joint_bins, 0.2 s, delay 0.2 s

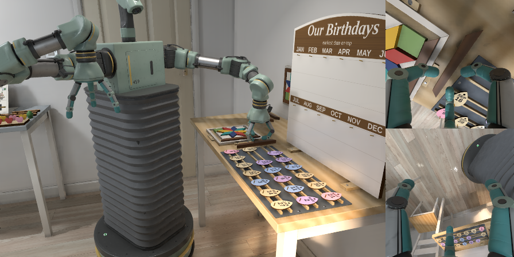R joints 99 80 -70 139 -118 137 101, 276 -354 257, 0 0 -100, 0 100 0, 142, tips 0 -82 147, 71 41 147, -71 41 147. L joints 79 35 -92 80 -129 106 38, 544 241 33, -10 6 -99, 89 44 -6, 45, tips 0 31 132, 26 -15 132, -26 -15 133. Torso joints 312. Base. Camera 1109 -810 468, -63 71 -31, 75 66 -4

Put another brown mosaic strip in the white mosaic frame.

128 128 128 128 128 128 128 255 128 128 128 128 128 128 128 128 128 128 128 128 128 128 127 128 81 128 128 128 128 128 128 128 128 128 128 128 128 128
